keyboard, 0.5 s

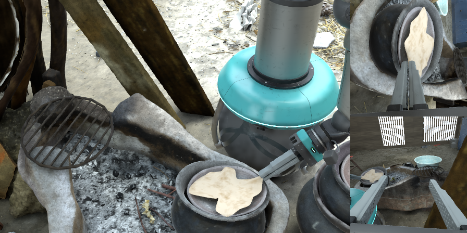R 21 585 1248, -40 13 -91, -89 16 42, 80. L 200 809 673, -79 57 -20, -60 -79 12, 2. Camera 1148, -2 67 74, 100 2 0

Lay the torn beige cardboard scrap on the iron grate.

L> a21 r76 w10 i8 e3 j6 x2
